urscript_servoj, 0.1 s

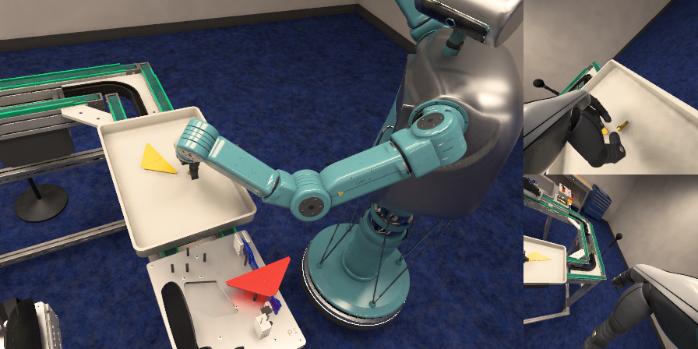R joints 139 4 -79 61 -94 101 -122, 520 0 1306, 0 0 -100, 100 0 0, 96, tips 15 -12 123, 21 106 124, 4 106 125. L joints 59 26 3 70 47 -98 -46, 611 354 937, 0 0 -100, -72 69 0, 12, tips 17 -28 106, 18 -66 108, 6 -44 74. Torso joints 263. Camera 304 941 1644, 13 -67 -73, -94 -31 12
servoj([2.4179, 0.0611, -1.3767, 1.0675, -1.6336, 1.7611, -2.1369]) # right
rq_move(0) # right
set_thumb([0.015, -0.012, 0.123]) # right
set_index([0.021, 0.106, 0.124]) # right
set_middle([0.004, 0.106, 0.125]) # right
servoj([1.0271, 0.4481, 0.0527, 1.2265, 0.8222, -1.7150, -0.8036]) # left
rq_move(223) # left
set_thumb([0.017, -0.028, 0.106]) # left
set_index([0.018, -0.066, 0.108]) # left
set_middle([0.006, -0.044, 0.074]) # left
set_torso([0.263])

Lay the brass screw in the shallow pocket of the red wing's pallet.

servoj([1.0195, 0.4310, 0.0379, 1.1692, 0.8166, -1.6614, -0.8488]) # left
set_index([0.017, -0.067, 0.108]) # left
set_middle([0.006, -0.044, 0.075]) # left
